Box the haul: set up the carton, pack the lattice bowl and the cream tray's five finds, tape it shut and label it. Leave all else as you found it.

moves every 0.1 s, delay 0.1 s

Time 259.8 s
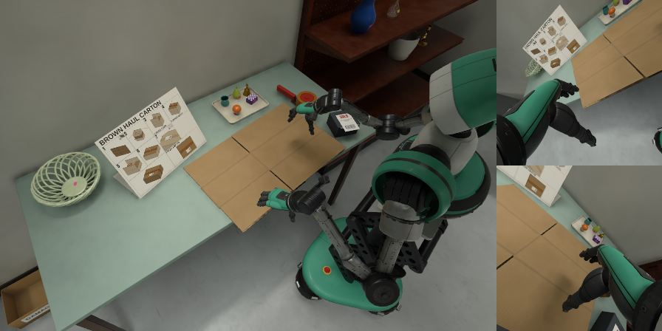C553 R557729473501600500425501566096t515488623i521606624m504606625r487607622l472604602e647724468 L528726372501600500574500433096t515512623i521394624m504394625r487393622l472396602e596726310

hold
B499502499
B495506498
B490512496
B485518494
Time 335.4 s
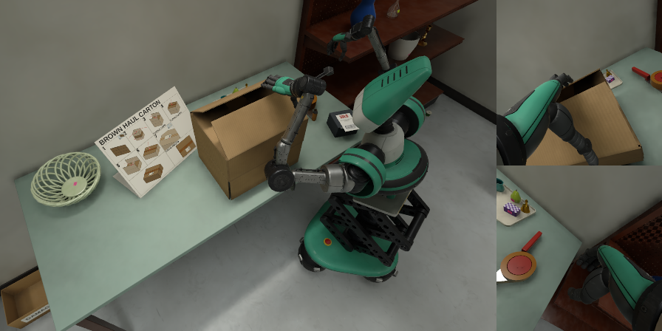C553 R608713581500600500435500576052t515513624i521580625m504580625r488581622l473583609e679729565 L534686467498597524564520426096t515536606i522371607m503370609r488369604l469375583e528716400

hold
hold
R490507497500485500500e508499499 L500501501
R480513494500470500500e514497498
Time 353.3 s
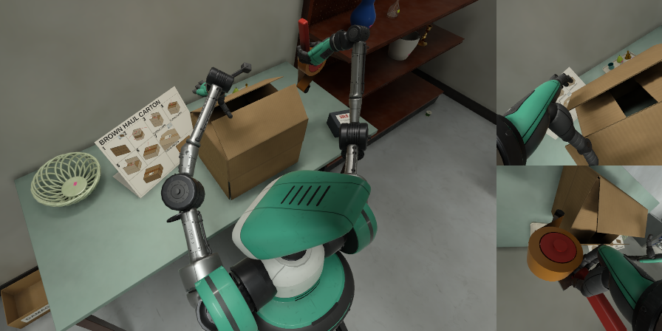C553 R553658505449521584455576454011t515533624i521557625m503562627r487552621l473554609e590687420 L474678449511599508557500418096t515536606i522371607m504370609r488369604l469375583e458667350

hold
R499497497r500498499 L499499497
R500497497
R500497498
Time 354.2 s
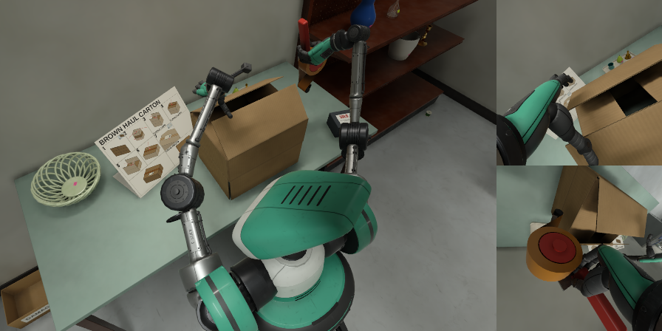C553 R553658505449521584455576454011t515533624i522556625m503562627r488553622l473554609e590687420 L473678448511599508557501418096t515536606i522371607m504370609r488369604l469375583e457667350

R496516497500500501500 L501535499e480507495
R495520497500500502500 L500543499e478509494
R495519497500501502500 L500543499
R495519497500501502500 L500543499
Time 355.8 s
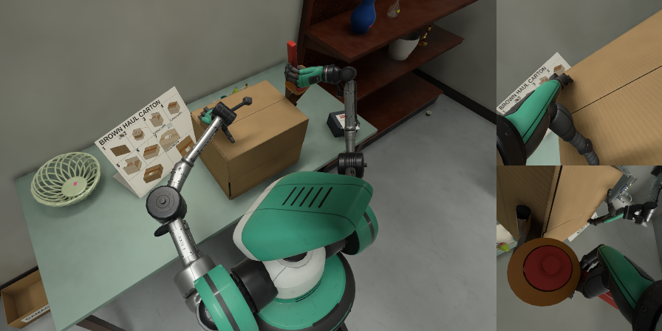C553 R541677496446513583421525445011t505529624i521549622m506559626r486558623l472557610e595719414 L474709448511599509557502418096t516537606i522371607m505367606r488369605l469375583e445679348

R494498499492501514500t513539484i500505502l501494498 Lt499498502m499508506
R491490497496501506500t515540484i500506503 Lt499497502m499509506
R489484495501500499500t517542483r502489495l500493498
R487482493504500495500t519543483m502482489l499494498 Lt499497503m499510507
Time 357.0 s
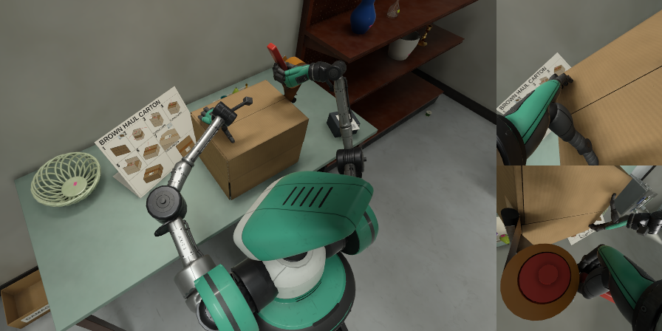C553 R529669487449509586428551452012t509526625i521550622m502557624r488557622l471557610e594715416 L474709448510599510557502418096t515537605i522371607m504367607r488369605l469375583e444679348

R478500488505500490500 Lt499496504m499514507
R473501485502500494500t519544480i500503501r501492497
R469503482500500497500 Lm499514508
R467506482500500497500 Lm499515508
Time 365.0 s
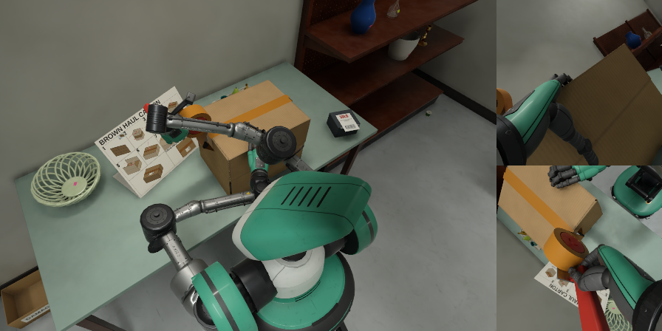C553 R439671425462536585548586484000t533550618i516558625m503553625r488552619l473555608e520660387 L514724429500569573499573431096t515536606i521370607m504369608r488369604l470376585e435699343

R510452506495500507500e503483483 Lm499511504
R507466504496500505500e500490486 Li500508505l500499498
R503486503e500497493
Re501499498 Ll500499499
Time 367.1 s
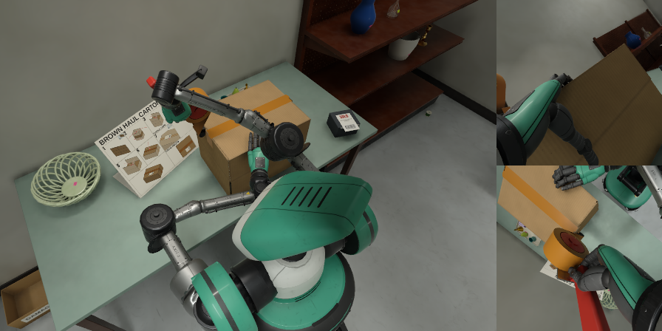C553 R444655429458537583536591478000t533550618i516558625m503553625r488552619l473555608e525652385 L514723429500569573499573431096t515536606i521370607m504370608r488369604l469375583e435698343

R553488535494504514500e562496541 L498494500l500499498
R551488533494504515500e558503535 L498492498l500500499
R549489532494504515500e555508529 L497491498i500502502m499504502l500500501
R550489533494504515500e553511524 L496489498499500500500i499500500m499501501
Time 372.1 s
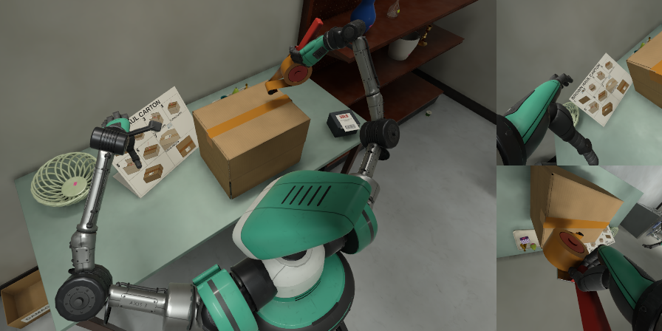C553 R541650484456532584449568447000t533549618i516558625m503553625r488552619l473555608e606674411 L415666391498598519541519411096t515536606i521370607m504369608r488369604l469375583e412670290

R467501457494504496500e496494500
R468502457493504496500
R467502457493504496500
R466501458494505496500
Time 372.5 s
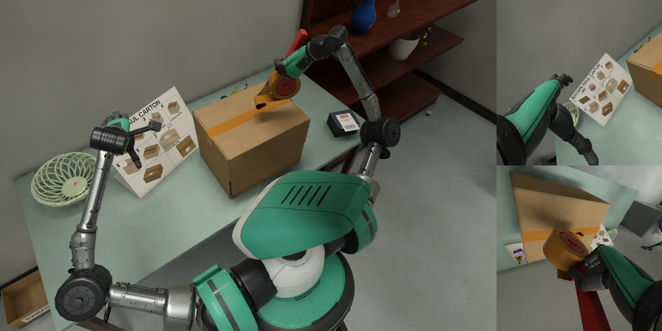C553 R530651469463540584449567446000t533549618i516558625m503553625r488552619l473555608e605672411 L415666391498598519541519411096t515536606i521370607m504369608r488369604l469375583e413670290

R466501458494505496500
R467501458494505496500e480485502
R467501458494504496500e480483500
R470501460494504496500e478484500
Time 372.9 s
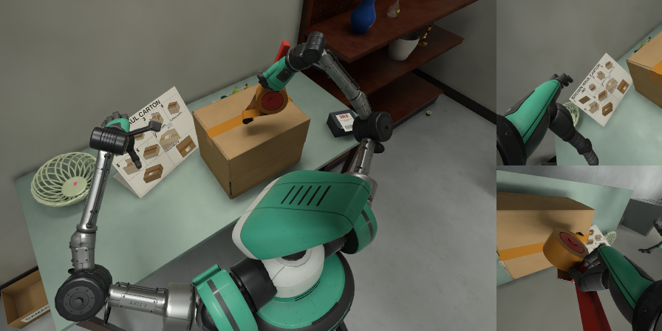C553 R516653452471548583449566444000t533549618i516558625m503553625r488552619l473555608e597668413 L415666391498598519541519411096t515536606i521370607m504369608r488369604l469375583e413670290

R480500473496503498500
R492500489
hold
hold
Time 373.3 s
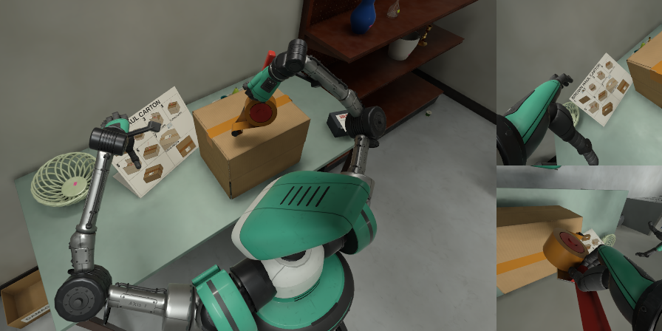C553 R508653441477553581449565443000t533549618i516558625m503553625r488552619l473555608e591663413 L415666391498598519541519411096t515536606i521370607m504369608r488369604l469375583e412670290

hold
hold
hold
B501496500
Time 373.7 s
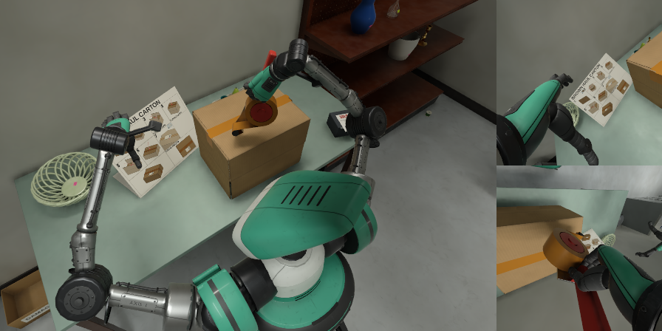C553 R508654442477553581449564443000t533549618i516558625m503553625r488552619l473555608e591663413 L415666391498598519541519411096t515536606i521370607m504369608r488369604l469375583e412670290

B503490500
R502499500499500500500 B505481500
B506473500
B508464501
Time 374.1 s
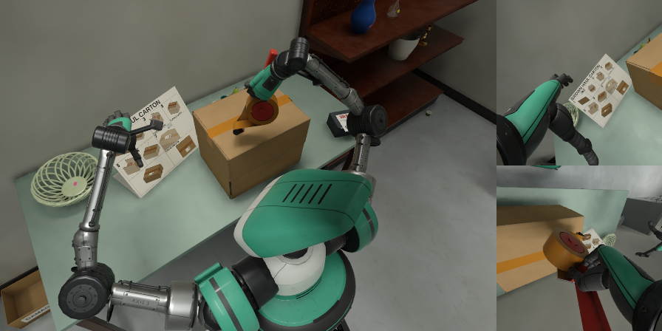C553 R510653444477553581449565443000t533549618i516558625m503553625r488552619l473555608e593663416 L417666393498598520541519411096t515536606i521370607m504369608r488369604l469375583e415670293

B510457501
B512451501
B514445501
B515439501
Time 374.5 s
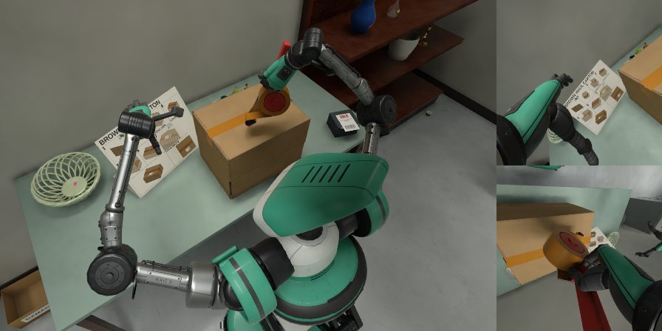C553 R521653456477554581449564443000t533549618i516558625m503553625r488552619l473555608e604663428 L429666406498598520541519411096t515536606i521370607m504369608r488369604l469375583e426670305

B516434501
B517431501
B518428501
B518425501
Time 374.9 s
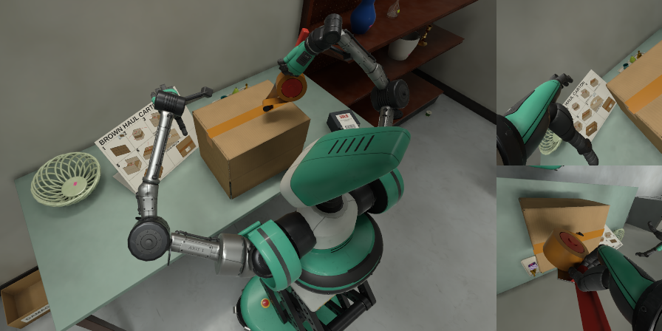C553 R538654476476554581449564442000t533549618i516558625m503553625r488552619l473555608e621663448 L446666425498598519541519411096t515536606i521370607m504369608r488369604l469375583e444670324

B519424502
B519424502
B519425501
B518426501
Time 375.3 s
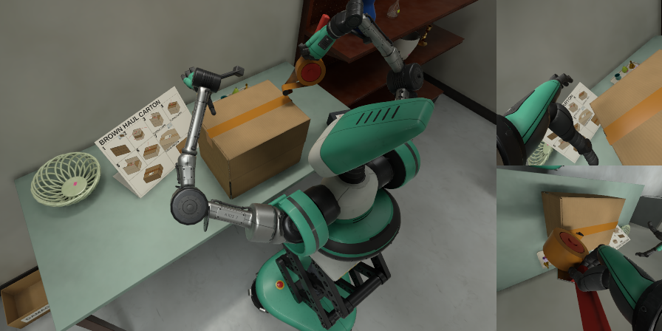C553 R558654500476554581450564442000t533549618i516558625m503553625r488552619l473555608e641663472 L466666448497598519541519411096t515536606i521370607m504369608r488369604l469375583e464670347

B518429501
B516433501
B515437501
B514442501
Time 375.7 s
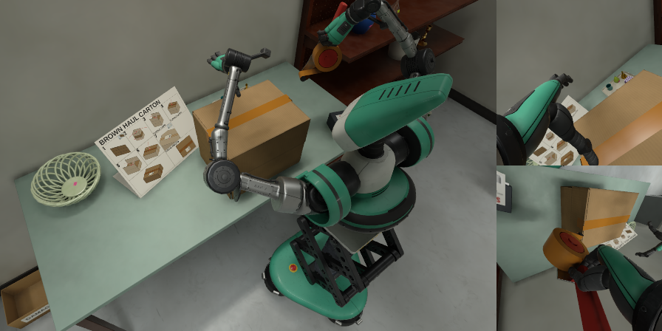C553 R580654524476554581450564442000t533549618i516558625m503553625r488552619l473555608e664663499 L487666473497598519542519411096t515536606i521370607m504369608r488369604l469375583e487670373

B513448501
B511456501
B509463501
B507470501
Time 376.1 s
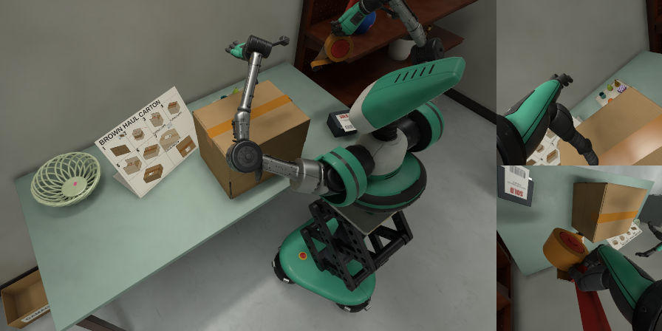C553 R593654540475554580450564442000t533549618i516558625m503553625r488552619l473555608e677663513 L501666488497598519542519411096t515536606i521370607m504369608r488369604l469375583e500670387

B506477500
B504486500
hold
hold
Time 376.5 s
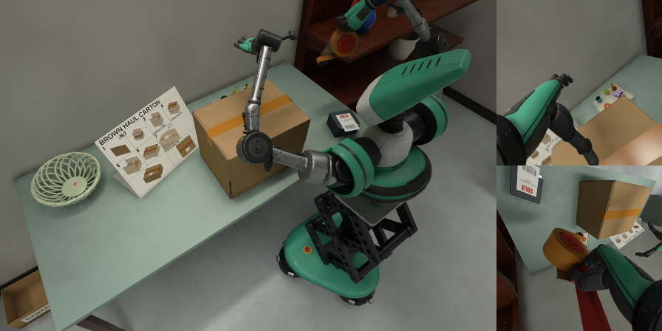C553 R598654546475554581450564442000t533549618i516558625m503553625r488552619l473555608e681663518 L506666494497598519542519411096t515536606i521370607m504369608r488369604l469375583e504670392

hold
hold
hold
hold
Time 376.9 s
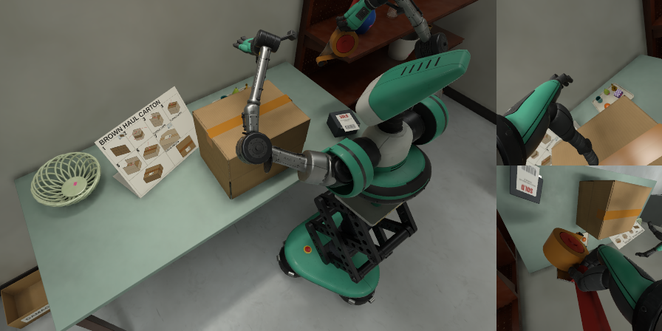C553 R597653545475554581450564442000t533549618i516558625m503553625r488552619l473555608e681663518 L505666493497598520542519411096t515536606i521370607m504369608r488369604l469375583e504670392

hold
hold
R498501496
R491516488497502498500
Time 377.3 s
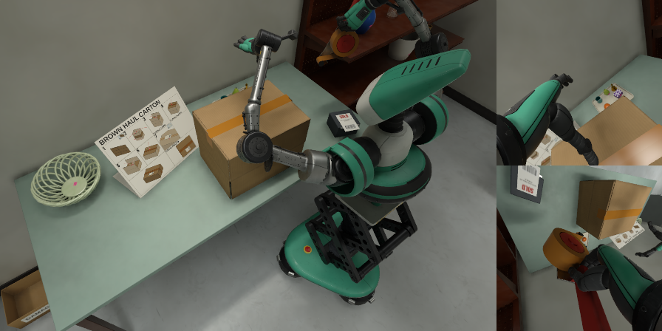C553 R598654546475554581450564442000t533549618i516558625m503553625r488552619l473555608e681663518 L505666494497598519542519411096t515536606i521370607m504369608r488369604l469375583e504670392

R483533479494505496500
R478544472492506494500
R477545471492506494500
R477545471492506494500e484502504
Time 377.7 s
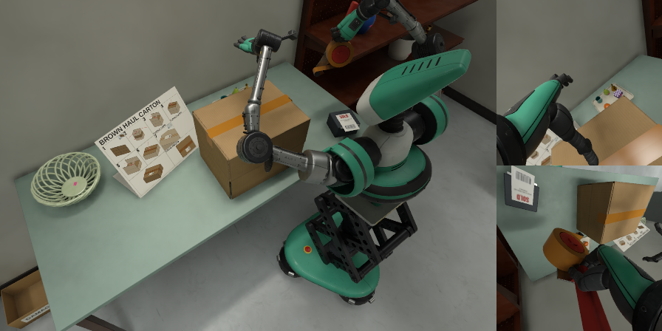C553 R592665539482560578450563441000t533549618i516558625m503553625r488552619l473555608e678665520 L506666494497598519542519411096t515536606i521370607m504369608r488369604l469375583e504670392

R477545471492506494500
R478544471492506494500
R477544471492506495500
R478545473492506495500
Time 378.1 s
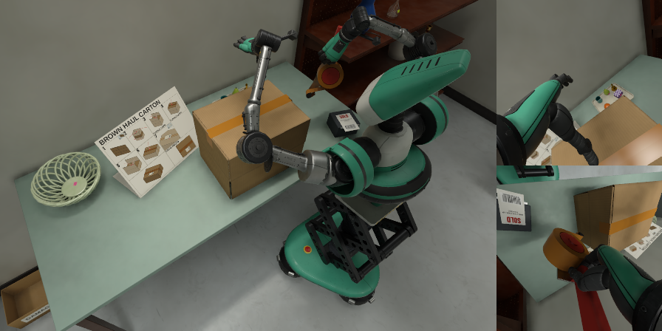C553 R584684527494568573450561439000t533549618i516558625m503553625r488552619l473555608e670667522 L505666494497598519542519411096t515536606i521370607m504369608r488369604l469375583e504670392

R479545475492505495500e476506503
R484544481492504496500
R489543488493503498500
R495542496493502500500
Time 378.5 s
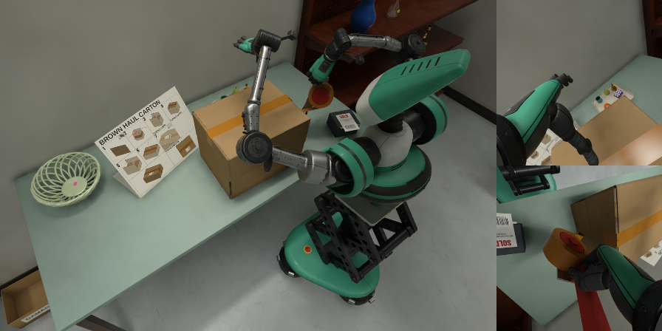C553 R576702517505575566449559437000t533549618i516558625m503553625r488552619l473555608e661669523 L505666494497598519542519411096t515536606i521370607m504369608r488369604l469375583e504670392

R499540503493501501500
R502539507493501502500e512521506
R503539509493500502500e513521505
R504540509493500502500e513521504
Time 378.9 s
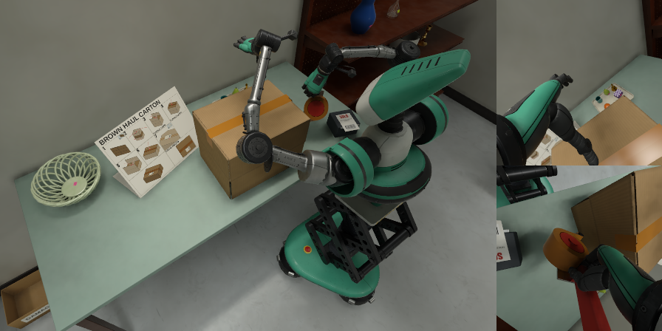C553 R575722518506581558447552433000t533549618i516558625m503553625r488552619l473555608e663680526 L505666494497598519542519411096t515536606i521370607m504369608r488369604l469375583e504670392

R504538511492499503500e514521503
R506536517488500504500e519523502
R509531525483500506500
R511528531478500508500
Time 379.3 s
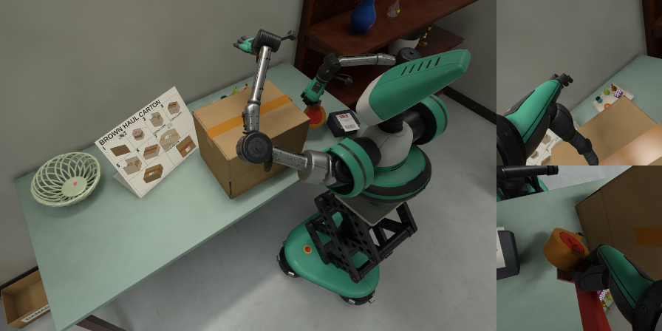C553 R576736521503587550446543428000t533549618i516558625m503553625r488552619l473555608e668687527 L505666494497598519542519411096t515536606i521370607m504369608r488369604l469375583e504670392

R512527533475500508500
R511528532474500508500
R510529529475500509500
R509533526474499509500
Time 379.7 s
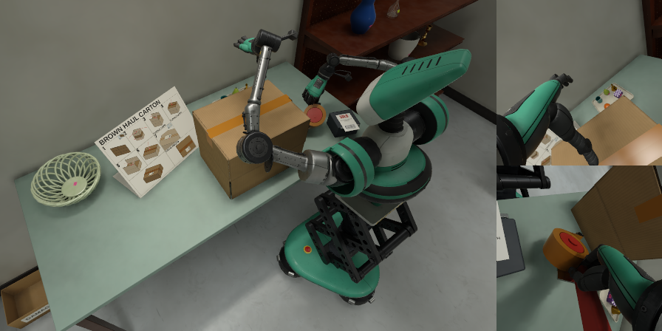C553 R580748533493598520443512419000t533549618i516558625m503553625r488552619l473555608e675697527 L505666494497598519542519411096t515536606i521370607m504369608r488369604l469375583e504670392

R508535524474499509500
R506535518477500508500e482526499
R504532514480500507500e479523498
R504529511481500506500e473523497
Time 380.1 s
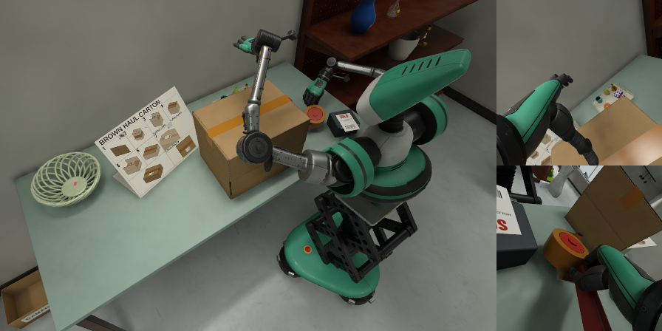C553 R583762541481597486444477421000t533549618i516558625m503553625r488552619l473555608e672709526 L505666494497598519542519411096t515536606i521370607m504369608r488369604l469375583e504670392

R503527509482500505500
R502518505489500503500
hold
hold
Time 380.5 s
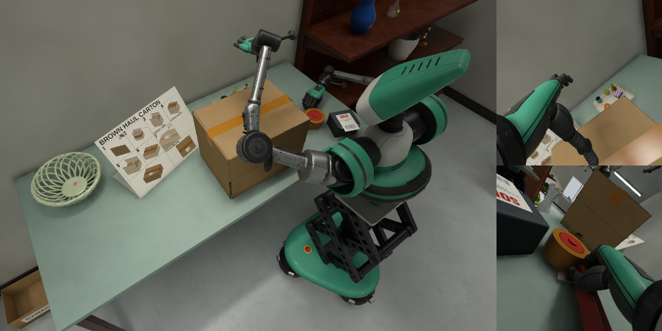C553 R584773544474590465446456428000t533549618i516558625m503553625r488552619l473555608e661718524 L505666494497598519542519411096t515536606i521370607m504369608r488369604l469375583e504670392

hold
R501498500499500500500
Rt488521489i503481492
hold
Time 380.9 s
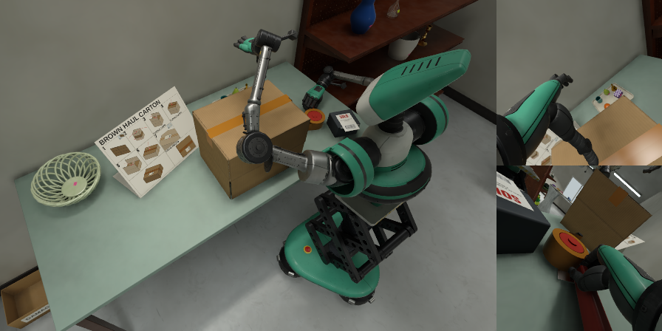C553 R584773544474590464446456428000t533549618i516558625m503553625r488552619l473555608e661718524 L505666494497598519542519411096t515536606i521370607m504369608r488369604l469375583e504670392

hold
R500499499500500500500t494511495i503490497m501495498
Rt500500499i501500500m500499500
Rt500499500i499501500m500501500r500501500l500501500
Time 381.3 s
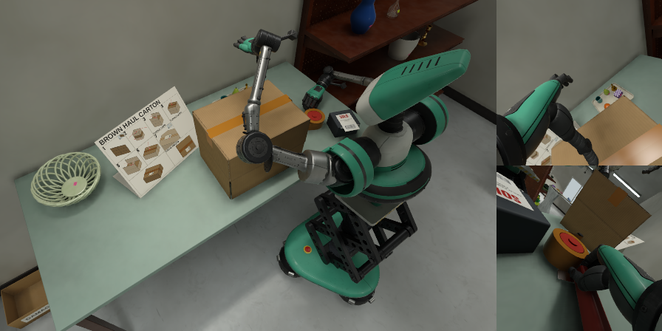C553 R584773544474590465446456428000t534549619i516558625m503553625r488552619l473555608e661718524 L505666494497598519542519411096t515536606i521370607m504369608r488369604l469375583e504670392

Rt499499500i499502500m500502500r500502500l500502500
Rt498499500i499502499m500503499r500503500l500503500
Rt498498500i499502499m500503500r500504500l500503500
Rt493486504i500509500m500510500r500510501l500508501
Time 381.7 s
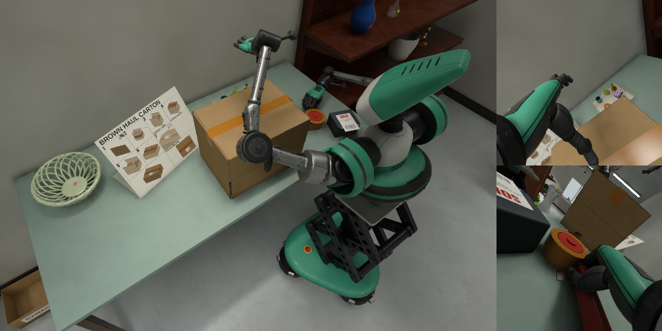C553 R584773544474590464446456428000t535547618i516560625m503555625r488554619l473557608e661718524 L505666494497598519542519411096t515536606i521370607m504369608r488369604l469375583e504670392

Rt490473506i502516500m500517500r499516502l500512501
Rt481464504i503522499m501523499r499520502l499514501
Rt480464500i506523498m502521499l499517500
Rt483475499i506519499m501510501r500511500l500513500
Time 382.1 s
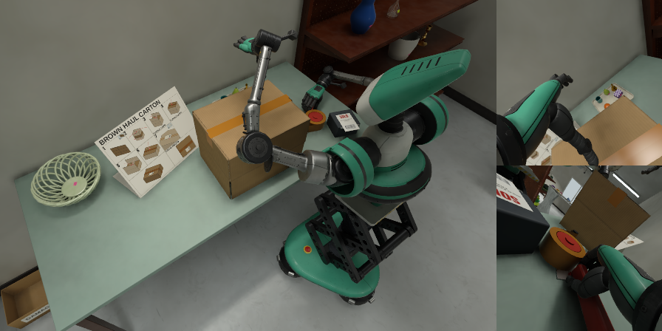C553 R584773544474590464446456428033t526525623i517575625m503572624r488570621l473570610e661718524 L505666494497598519542519411096t515536606i521370607m504369608r488369604l469375583e504670392

Rt486479498i506511499m500501501
R501497501t496494501i501497501m500500501
R501483501t501511501i499485502m500497500r500498500l500498500
R501469501500500500500t504528497i498477500m500494499r500498500
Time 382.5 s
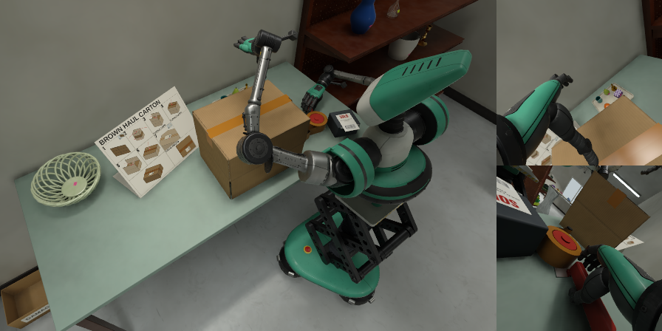C553 R584771544474590465446456428061t512510623i523589624m504582625r487581621l473583610e662717524 L505666493497598519542519411096t515536606i521370607m504369608r488369604l469375583e504670392

R500459499502500499500t505538491i498477498m500491498r500501500l500501500
R500456497505500497500t500490501i499502501m500501501r500502500e513477506
R499454497509500494500t499476504e512471506
R499452498513500490500t499475504i500511501m500505501
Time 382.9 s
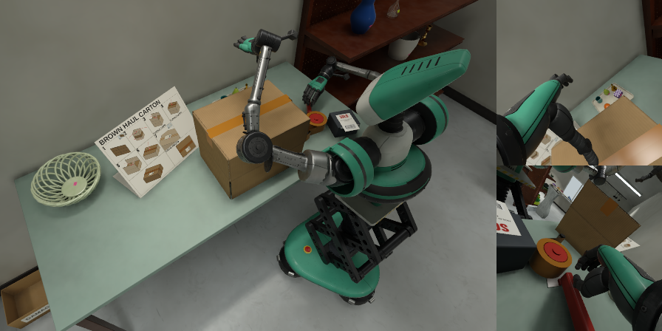C553 R584755544477592469445461426031t516529623i521573625m504577625r487581621l473583610e668708526 L505666494497598519542519411096t515536606i521370607m504369608r488369604l469375583e504670392

R498451497517500487500
R499460497515500489500t500498500
R499478498509500494500
hold
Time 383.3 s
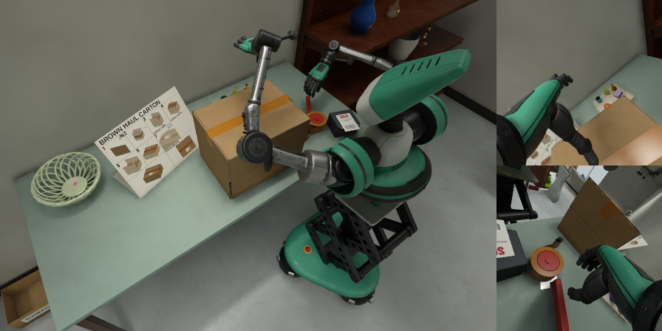C553 R583739544490599487441484421052t515513624i521580625m504580625r487581621l473583610e669699527 L505666494497598519542519411096t515536606i521370607m504369608r488369604l469375583e504670392

hold
hold
hold
hold
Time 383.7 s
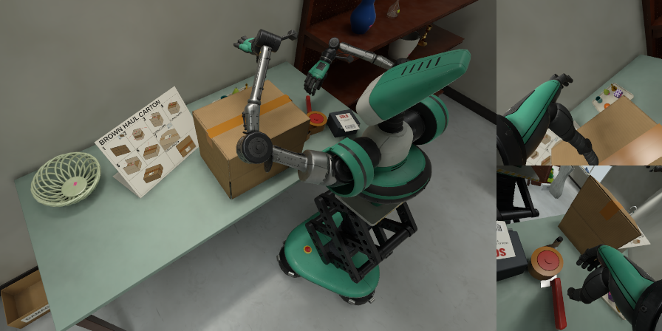C553 R584738544492599489441486421052t515513624i521580625m504580625r487581621l473583610e669698527 L505666494497598519542519411096t515536606i521370607m504369608r488369604l469375583e504670392

R505479506500515498500t500499500i500501500m500501500r500501500l500501500
R510459512500530497500t500498500i500502500m500502500r500502500l500502500e531481496
R514445516501539497500e539475493
R514447515501539496500t500498500i500503500m500502500r500502500l500502500e534476491
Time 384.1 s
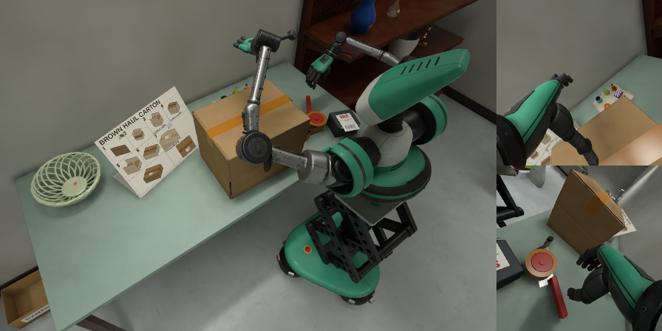C553 R586728547492599492422489438055t515512624i521581625m504582625r487582621l473585610e675695527 L505666494497598519542519411096t515536606i521370607m504369608r488369604l469375583e504670392

R513447515501539496500
R512447516501539496500t500498500i500502500m500502500r500502500l500502500
R512448516501539497500
R512447516501539497500t500498500i500502500m500502500r500502500l500501500
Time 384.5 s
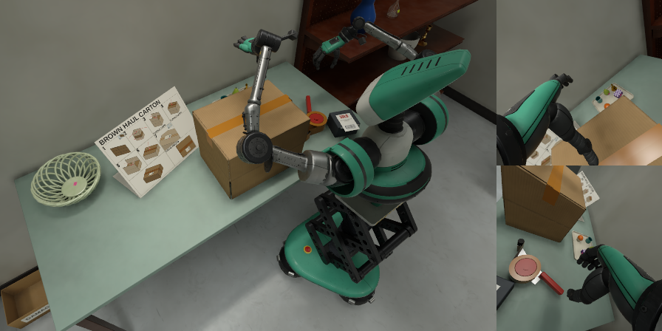C553 R591705555495600498400495494059t515510624i521584625m504584625r487584621l472587609e687684523 L505666494497598519542519411096t515536606i521370607m504369608r488369604l469375583e504670392

R512448515500539496500e503474493
R511450515500537496500
R507467510501525497500
hold
